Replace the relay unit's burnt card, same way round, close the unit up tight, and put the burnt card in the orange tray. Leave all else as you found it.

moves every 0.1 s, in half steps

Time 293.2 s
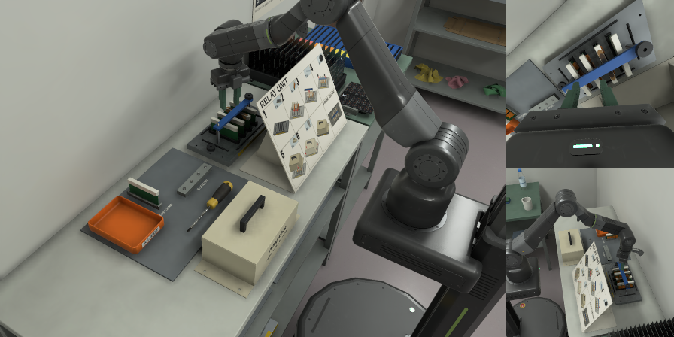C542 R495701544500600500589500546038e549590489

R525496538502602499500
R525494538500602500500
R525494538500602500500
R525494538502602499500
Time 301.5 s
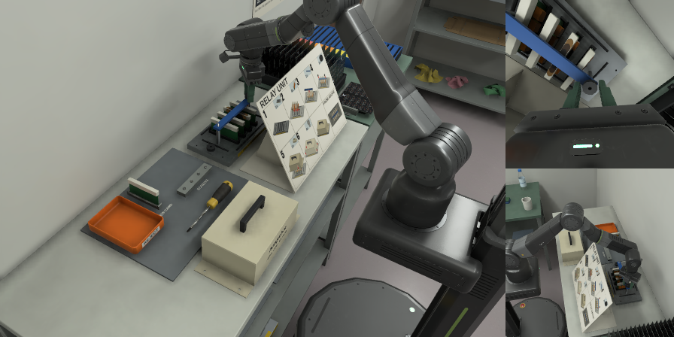C542 R510710568500600500486500599034e553599505

R501498497500612500500
R501498497499612498500
R501498497499612498500
R501500497502610499500
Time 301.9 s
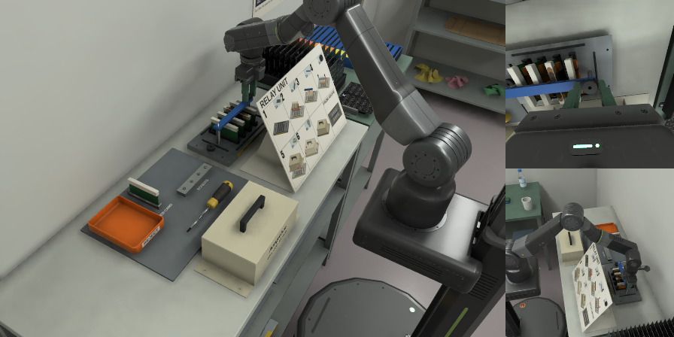C542 R510710568500600499564500577034e553599505

R501498497502610499500
R501498497500612500500
R500498500500612500500
R502498499500612500500
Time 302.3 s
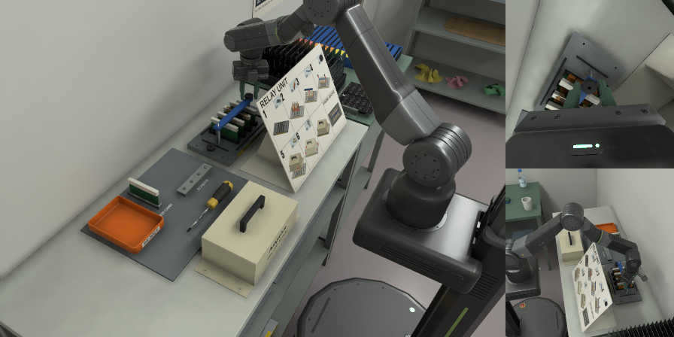C542 R510710568500600500599500516034e553599505

R501498497502612499500
R501498497502612499500
R501498497500612500500
R501498497500612500500
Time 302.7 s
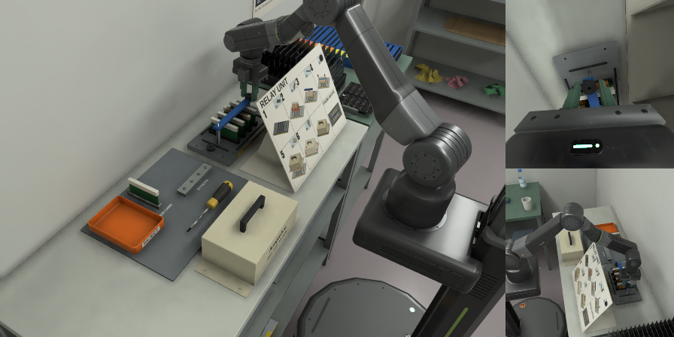C542 R510710568500600500571500430034e553599505

R501498497500612500500
R499498498502612499500
R502498499502612499500
R501498497502610499500
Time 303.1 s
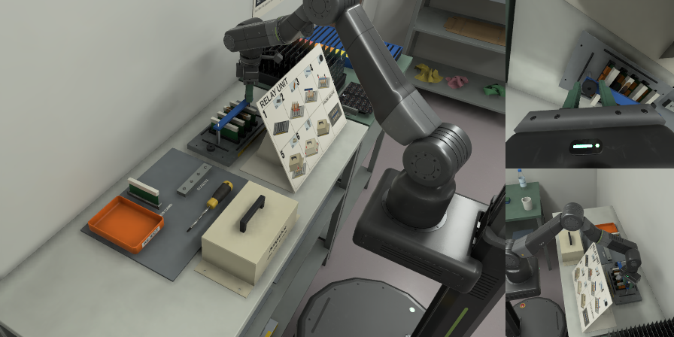C542 R510710568500600500495500400034e553599505

R501498497500604500500
R499498498500566500500
hold
hold
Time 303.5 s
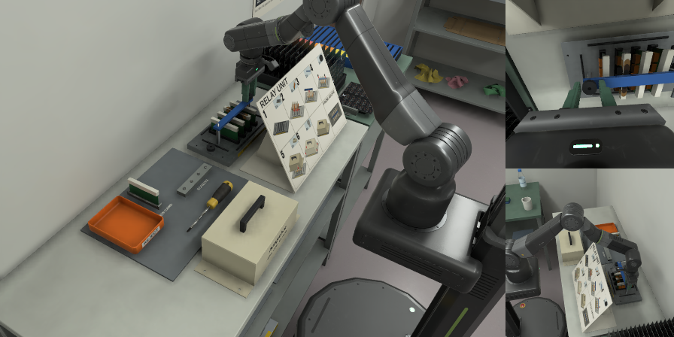C542 R510710568500600500448500414034e553599505

R501498497501500502466
hold
hold
hold
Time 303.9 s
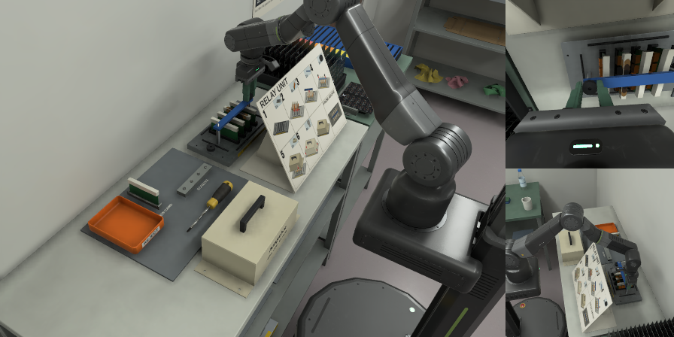C542 R510710568500600500448500415026e553599505

R501498497500492500500
R501498497500454500500
R501498497500412500500
R501496497500392500500
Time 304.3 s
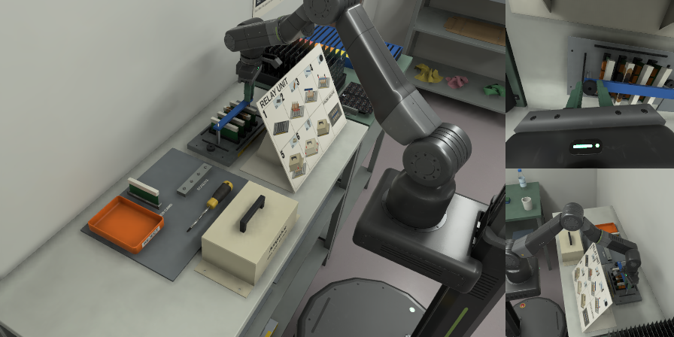C542 R510710568500600500479500402026e553599505

R501496497500388500500
R501496497500388500500
R500496496500388500500
R500496496500388500500
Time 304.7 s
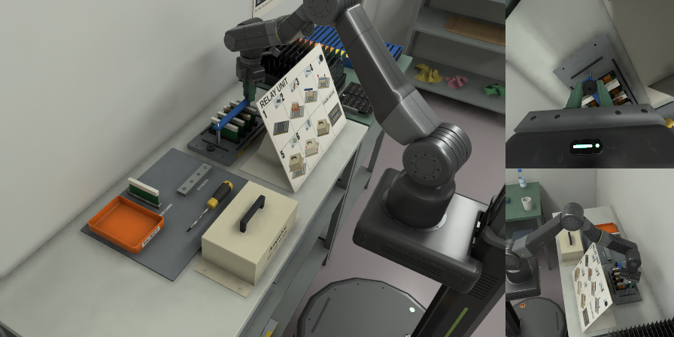C542 R510710568500600500558500419026e553599505

R500496496500388500500
R500494496500388500500
R500494496498388501500
R502496495498388501500
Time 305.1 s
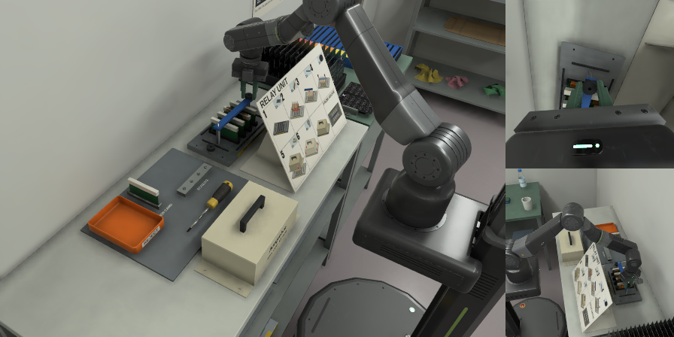C542 R510710569500600500599500488026e553599505

R502496495498388501500
R502496495500388500500
R502496495500388500500
R502496495498388501500
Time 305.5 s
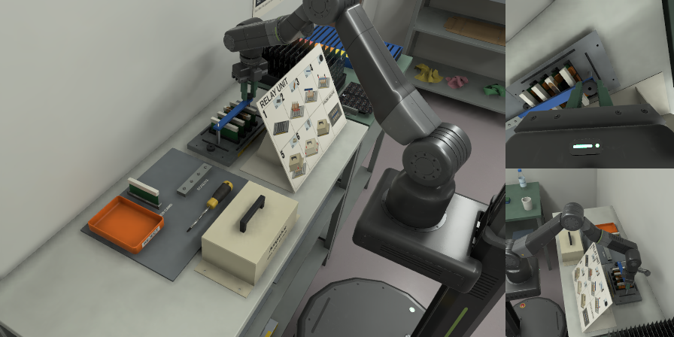C542 R509710569500600501575500566026e553598505

R502496495498388501500
R503496497498388501500
R503496497500388500500
R503496497500390500500
